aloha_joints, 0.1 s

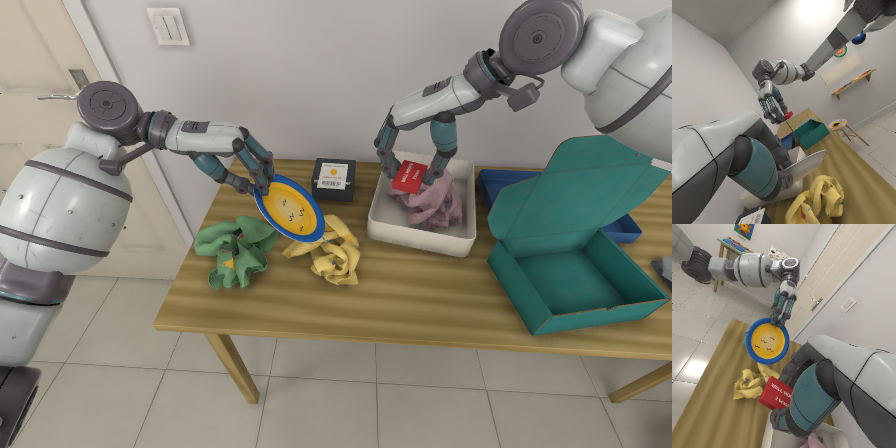R joints 101 61 -69 116 93 -65 -8, 644 -171 1099, 1 -1 -100, 48 88 0, 40, tips 21 26 153, 30 86 154, 6 86 154. L joints 63 31 -21 96 104 -85 -54, 684 99 1051, -3 -51 -86, 6 86 -51, 0, tips 22 -46 152, 30 -64 154, 6 -64 154. Torso joints 473. Base. Head -5 46. Camera 200 -6 1436, 70 -6 -72, -8 -100 0
[1.103, 0.542, -0.362, 1.672, 1.820, -1.490, -0.939, 0.00, 0.022, -0.046, 0.152, 0.030, -0.064, 0.154, 0.006, -0.064, 0.154, 1.770, 1.056, -1.207, 2.022, 1.627, -1.134, -0.142, 0.34, 0.021, 0.026, 0.153, 0.030, 0.086, 0.154, 0.006, 0.086, 0.154, 0.473, 0.000, 0.000, 0.000, -0.082, 0.798]

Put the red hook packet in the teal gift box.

[1.103, 0.542, -0.362, 1.672, 1.820, -1.490, -0.940, 0.00, 0.022, -0.053, 0.150, 0.030, -0.060, 0.152, 0.006, -0.062, 0.153, 1.770, 1.056, -1.207, 2.022, 1.627, -1.133, -0.142, 0.22, 0.022, 0.035, 0.152, 0.030, 0.080, 0.153, 0.006, 0.083, 0.153, 0.473, -0.016, -0.034, 0.013, -0.079, 0.799]
